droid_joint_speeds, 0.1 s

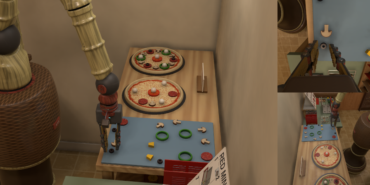R joints 12 15 44 102 0 18 -112, 469 -96 46, 1 0 -100, 99 17 1, 31. Torso joints 335. Base. Camera 827 -1168 1042, -19 81 -56, 97 22 0

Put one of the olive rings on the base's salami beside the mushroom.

[-0.02, 0.10, 0.05, -0.05, 0.00, -0.09, 0.02, 0.76, 0.000, 0.000, 0.000, 0.00]
